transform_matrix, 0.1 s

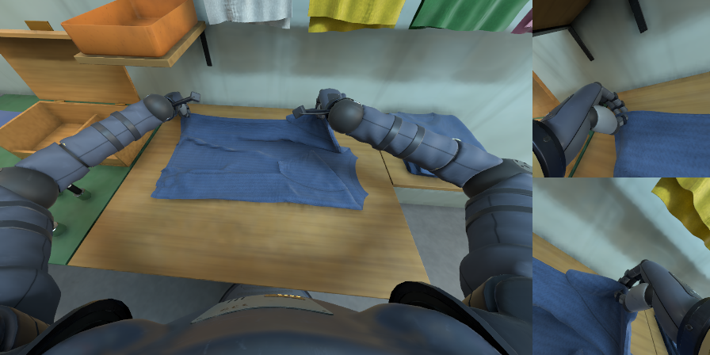R 640 -208 926, 47 -7 -88, 87 -12 48, 0, tips 16 42 122, 21 58 125, 4 57 124, -13 53 122, -28 55 109. L 745 275 869, 40 -6 -91, -88 -31 -37, 0, tips 16 -42 122, 21 -57 125, 4 -57 125, -12 -52 122, -27 -54 110. Base. Head -3 54. Camera 123 -4 1291, 58 -3 -81, -5 -100 0
right matrix: 0.140 0.869 0.474 0.640 0.990 -0.124 -0.066 -0.208 0.002 0.479 -0.878 0.926; gripper: 0.000; thumb: 0.016 0.042 0.122; index: 0.021 0.058 0.125; middle: 0.004 0.057 0.124; ring: -0.013 0.053 0.122; little: -0.028 0.055 0.109
left matrix: 0.256 -0.879 0.403 0.745 -0.950 -0.305 -0.061 0.275 0.177 -0.367 -0.913 0.869; gripper: 0.000; thumb: 0.016 -0.042 0.122; index: 0.021 -0.057 0.125; middle: 0.004 -0.057 0.125; ring: -0.012 -0.052 0.122; little: -0.027 -0.054 0.110
base: 0.000 0.000 0.000
head: -0.049 0.951

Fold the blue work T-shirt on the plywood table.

right matrix: 0.140 0.868 0.477 0.651 0.990 -0.124 -0.066 -0.210 0.001 0.481 -0.877 0.927; thumb: 0.017 0.049 0.119; index: 0.020 0.051 0.123; middle: 0.004 0.056 0.124
left matrix: 0.252 -0.869 0.425 0.749 -0.950 -0.306 -0.062 0.276 0.184 -0.388 -0.903 0.870; thumb: 0.017 -0.049 0.120; index: 0.020 -0.050 0.122; middle: 0.004 -0.054 0.123; little: -0.027 -0.055 0.110
head: -0.048 0.951
